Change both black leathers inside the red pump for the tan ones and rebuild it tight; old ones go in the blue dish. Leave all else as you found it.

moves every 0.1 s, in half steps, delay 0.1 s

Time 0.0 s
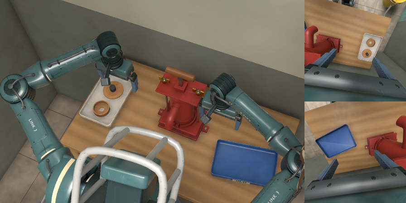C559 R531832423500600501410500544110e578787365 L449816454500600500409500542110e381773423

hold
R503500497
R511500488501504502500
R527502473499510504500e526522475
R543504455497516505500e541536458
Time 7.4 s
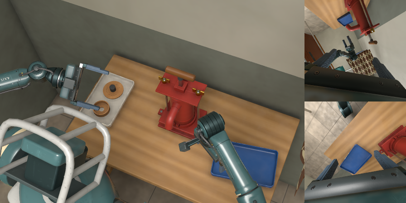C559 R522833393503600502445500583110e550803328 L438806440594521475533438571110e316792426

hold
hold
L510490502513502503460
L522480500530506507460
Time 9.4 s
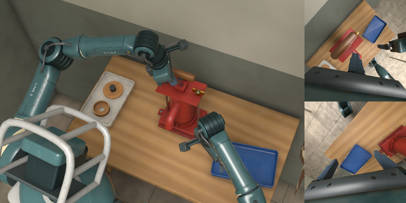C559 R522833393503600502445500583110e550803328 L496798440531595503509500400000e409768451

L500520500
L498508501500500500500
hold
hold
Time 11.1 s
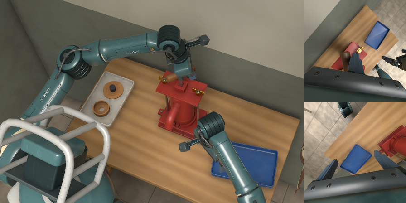C559 R522833393503600502445500583110e550803328 L511803450530595502508500400000e422771445

L440500549
L421500522
L420500480
L436500445
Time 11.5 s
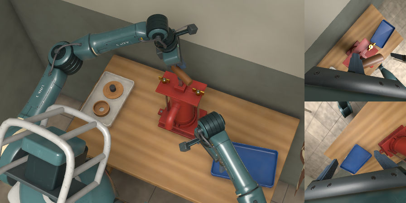C559 R522833393503600502445500583110e550803328 L501803460531595503508500400000e412772451

L475500421e476488506
L514498417
L554498434
L578498469
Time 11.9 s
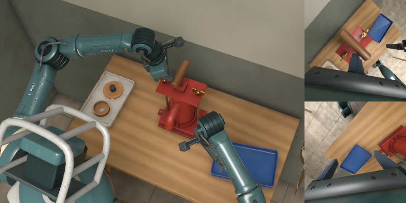C559 R521833394503600502445500583110e550803328 L494803446531595503509501400000e405771453

L582498514
L568500550
L529500575
L491500583
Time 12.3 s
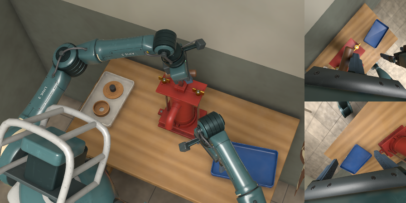C559 R522833393503600502445500583110e550803328 L509802447530595502508500400000e420770446

L450500568
L423502539
L416502494
L428500456
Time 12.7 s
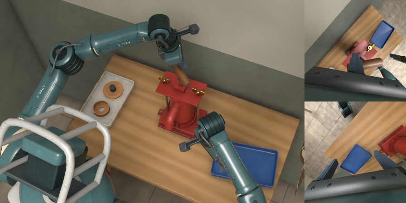C559 R522833393503600502445500583110e550803328 L502802459531595503508500400000e413771450

L464500426
R500500500500502500460 L503498418
R500500500501514502460e503486496 L544498428
R500500500501530502460e504478491 L573498458
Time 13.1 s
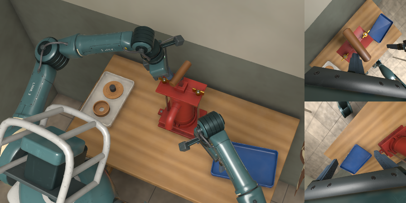C559 R521833394503600501445500584107e550803328 L493803447531595503509501400000e405771453

R502500499500558504460e505466488 L583498500
R500500500501580506460 L576498540
R500500500499592507460 L541500571
R497500499499596507460 L503500584
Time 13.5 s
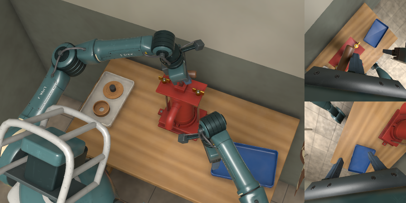C559 R521833393500600502481499598071e551798326 L508802446530595502508500400000e420770446

R497500499497596508460 L459500573
R498500501496598509460 L428500548
R498498501495598507460 L417500504
R497498499493598508465e501494493 L424502465
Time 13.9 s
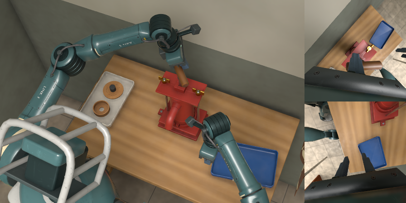C559 R521833393495600502550501587035e551798325 L503802459531595503508500400000e414772449

R497500499493598508500 L456500431
R500500500490598507500 L494500418
R499500498488598508500 L535500424
R499500498488598508500 L568498448
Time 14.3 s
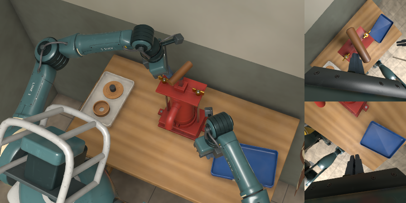C559 R521833393490599502594509532000e551798324 L493802449531595503509501400000e404771454

R500500500488598506500 L582496489
R500500500486598507500 L580496529
R498500501484596508500 L552498566
R497500499484596508500 L512502581
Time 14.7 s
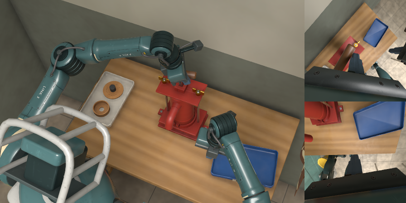C559 R520833393485599502591515461000e551798323 L508802445530595503508500400000e419770446

R497500499482596509500e501492493 L467502575
R497500499482594509500 L437500552
R498498501480592508500 L428500521
R498498501480588508500 L436500493
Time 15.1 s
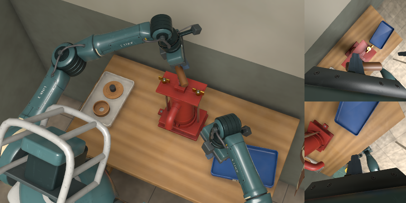C559 R520833393479598502543511410000e551797321 L503802459531595503508500400000e415771449

R500500500485566506500 L454500476
R499500498490542503500 L471500474
R500500500494522501500 L486500482
R500500500
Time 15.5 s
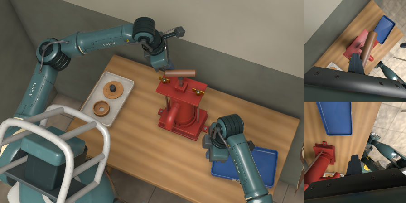C559 R520833393476597502494501400000e551797321 L493802456531595503508500400000e404772454

L499500498
hold
L501498502
L503482505
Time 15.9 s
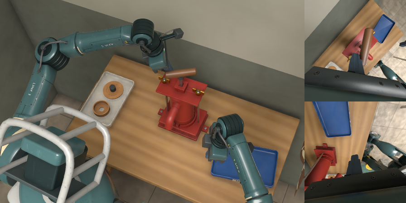C559 R520833393476597502491500400000e551797321 L492802455531595503508500400000e404772454

L508466507
L516462501
L527466491500500500540
L535480476500500500540
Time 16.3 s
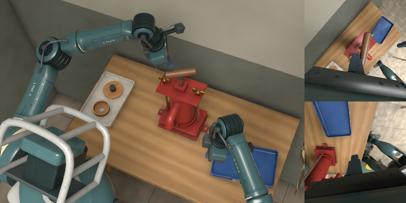C559 R520833393476597502491500400000e551797321 L494796456531595503508500400000e406769452

L536492470500500500540
L525502478500500500537
L515508490
L505512497
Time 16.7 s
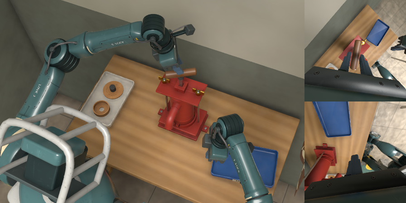C559 R520833393476597502491500400000e551797321 L501794451530595502508500400031e413767448

L502516499
L500526500
L498534501500502500500
L498532501
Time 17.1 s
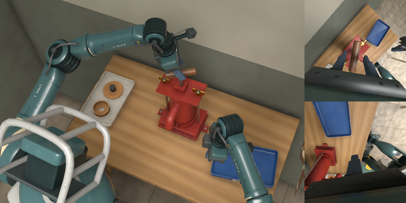C559 R520833393476597502491500400000e551797321 L502797451531595502508500400050e414769449

L500522500
L502510499
L500504500
hold
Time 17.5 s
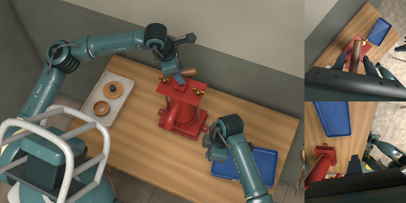C559 R520833393476597502491500400000e551797321 L502802451531595502507500400050e413771450

L500500500500500500460
L500500500500500500460
L500500500500500500460
L500500500500500500460
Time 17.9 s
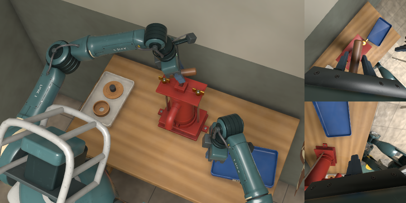C559 R520833393476597502491500400000e551797321 L501802451531595502507500400036e413771450

hold
hold
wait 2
L500488500
L500476500
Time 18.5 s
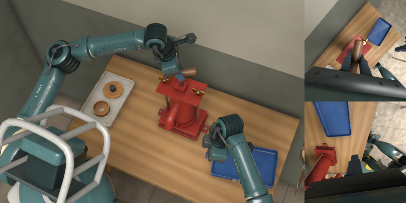C559 R520833393476597502491500400000e551797321 L501802451531595502507500400024e413771450

L500464500
L499462498
L488478495500498500500e488482499
L472502490
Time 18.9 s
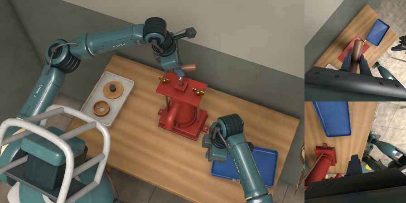C559 R520833393476597502491500400000e551797321 L501795451531595502507500400024e414768449

L447520480500496500500
L426534470500494500500
L412542464500492500500
R501498502 L409550463498492501500
